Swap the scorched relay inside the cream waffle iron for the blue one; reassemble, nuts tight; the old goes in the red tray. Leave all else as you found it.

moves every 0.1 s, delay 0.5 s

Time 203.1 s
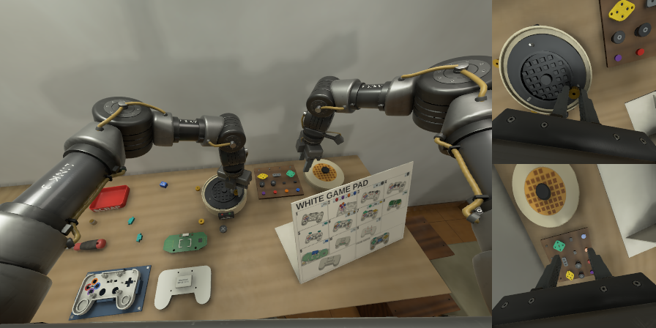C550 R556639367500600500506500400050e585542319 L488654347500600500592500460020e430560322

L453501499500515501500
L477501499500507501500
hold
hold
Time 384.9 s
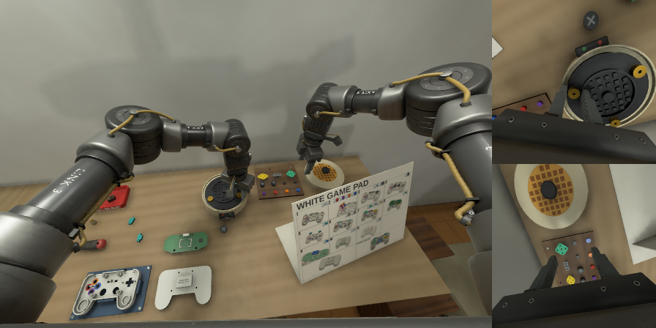C550 R558645370500600500512500401064e584545320 L492659346500600499406500535028e435565322

L497501496500436501500e527501496
L497502496500436501500e527502496
L498501496500436501500e529503496
L498502495500436501500e529502496
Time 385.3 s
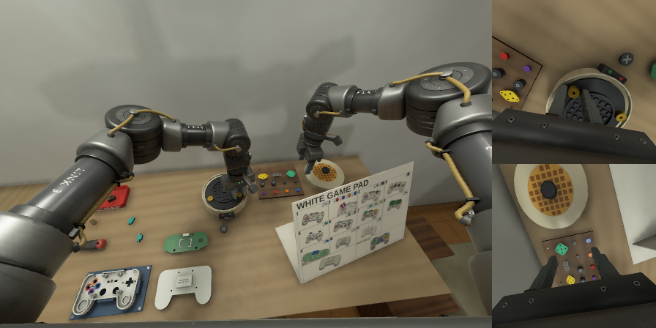C550 R558645370500600500512500401064e584545320 L492659346500600499414499449028e435565322

L498501495500435500500e529501498
L498501496500436500500e527503497
L497501497500436500500e529502498
L497502496500440501472
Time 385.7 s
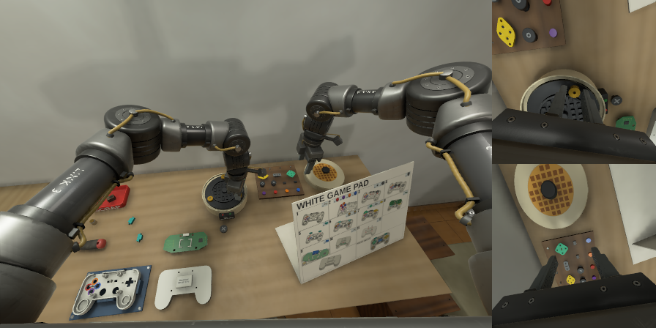C550 R558645370500600500512500401064e584544320 L492659346500600500486500401028e435565322

L497501496500461501500
hold
L498502495
L498502495500500500500
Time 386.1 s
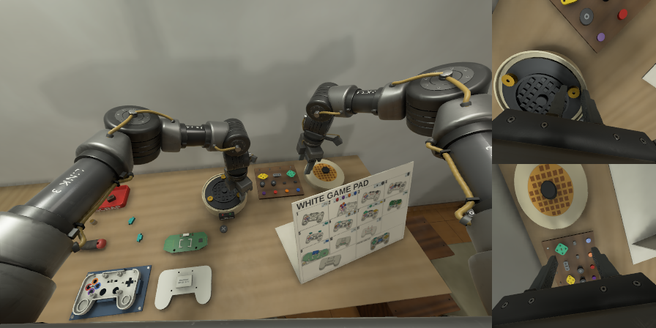C550 R558645370500600500512500401064e584545320 L492659346500600500568500427028e435565322

hold
hold
L498502496499524500500
L497502496499547500500e534488499
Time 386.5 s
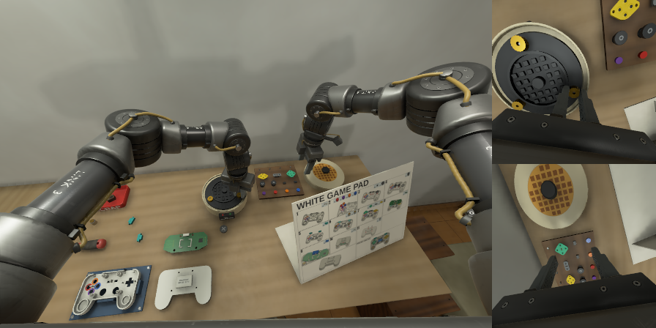C550 R558645370500600500512500401064e584545320 L492659346500600500594500465019e435567321

L497502496499560500500e535485499
L497502497500561500500e534485498
L497502497500561500500
L497502497500561501500
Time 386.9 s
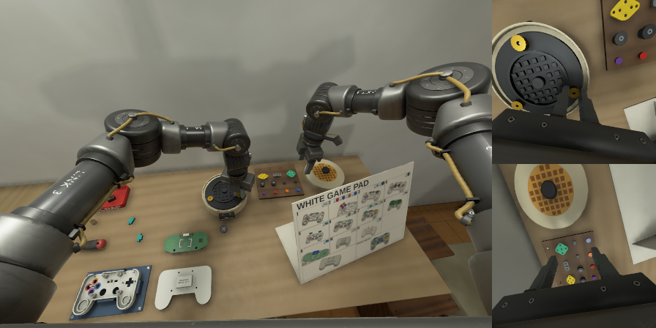C550 R558645370500600500512500401064e584545320 L492659346500600500593500464019e435567321

L497502497500560501500
L497502497500560500500
L497502497500561500500e531498496
L497502497500561500500e528504496
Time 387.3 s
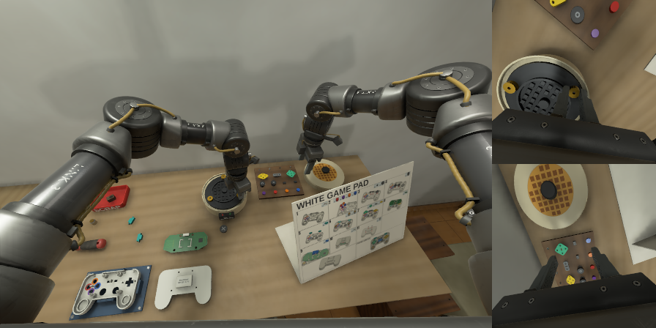C550 R558645370500600500512500401064e584545320 L492659346500600500539499408019e436561322

L497502497500560500500e527507497
L497502497500561500500e526508496
L497501497500560500500e527506497
L497501498500560500500e526507496
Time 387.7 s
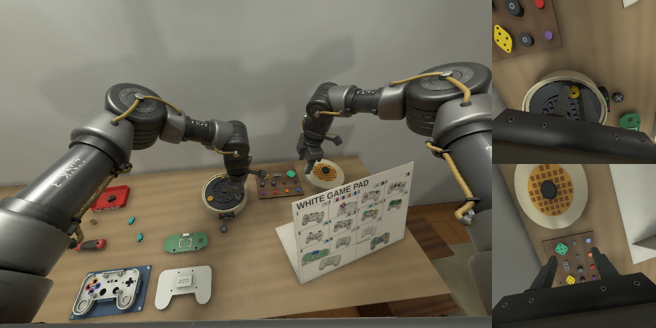C550 R558645370500600500512500401064e584545320 L492659346500600499458500409019e440554322

L497501497500560500500e526507497
L497501498500561500500e525509497
L497501498500561500500e526507497
L497501497500560500500e525508497
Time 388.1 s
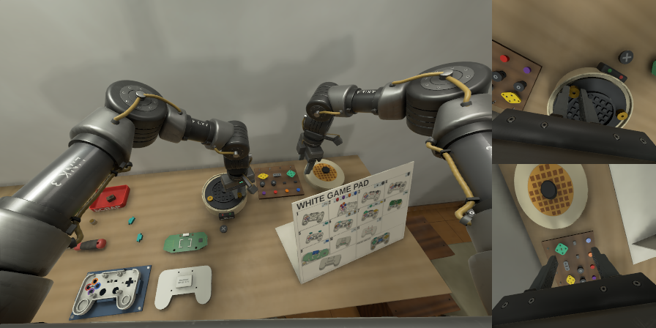C550 R558645370500600500512500401064e584545320 L492659346500600500404500471019e440553322

L497501497499561500500e526509497
L497501497499560500500e526508497
L497501497500561500500e525508497
L497501497500500500500e525507496
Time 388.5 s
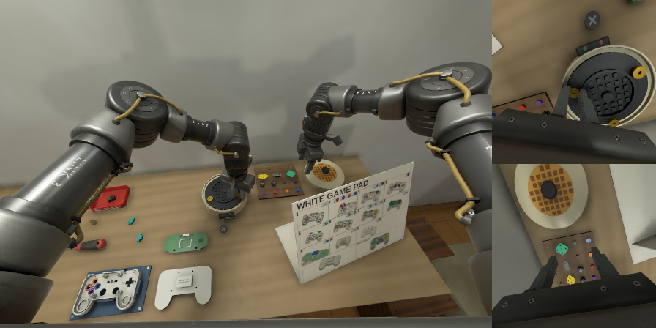C550 R558645370500600500512500401064e584544320 L492659346500600500414500552019e441553322

hold
hold
hold
hold
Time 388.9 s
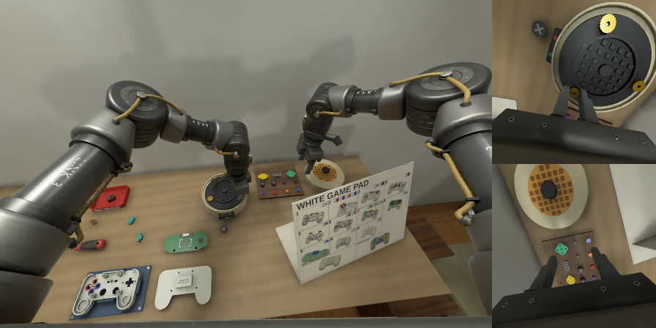C550 R558645370500600500512500401064e584544320 L492659346500600500480500598019e440553322

L497501497500500501511
hold
hold
hold
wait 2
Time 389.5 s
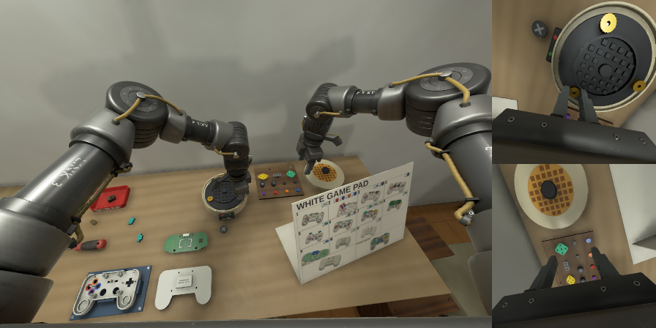C550 R558645370500600500512500401064e584545320 L492659346500600500471500596019e440553322

R508503499500507500486 L496498498
R519506502500515500500 L496493498
R532509506499525500500 L497487498
R539511508499531500500 L497484498
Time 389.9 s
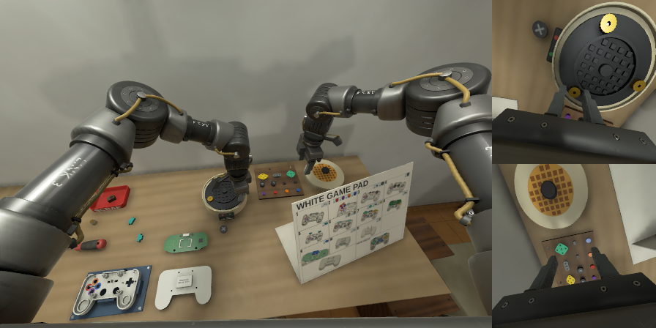C550 R558645370500600500512500401064e584545320 L492659346499600500471500596030e441553322

R545512508499535499500 L489483498
R543515504498535499500 L478485497
R535517501498530500500 L461489497500499500500
R524519497498523500500e480535505 L447494496
R511522492498514500500e475534506 L436497496
